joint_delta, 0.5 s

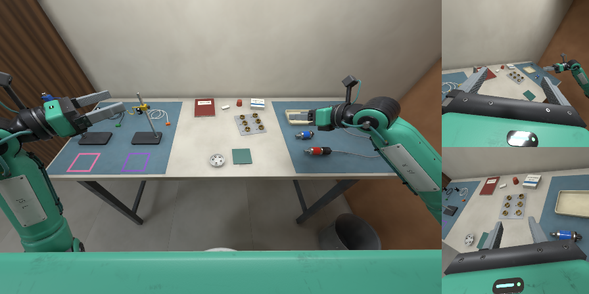R joints 25 58 -15 125 -114 61 21, 584 -277 162, 68 48 -55, 45 -87 -21, 52. L joints 15 29 25 137 -96 74 -3, 483 270 294, 68 -73 -7, -71 -68 18, 110. Torso joints 549. Camera 130 -1 534, 64 0 -77, -1 -100 0

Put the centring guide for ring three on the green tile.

R657317290453261710642487 L499500501501501500500500
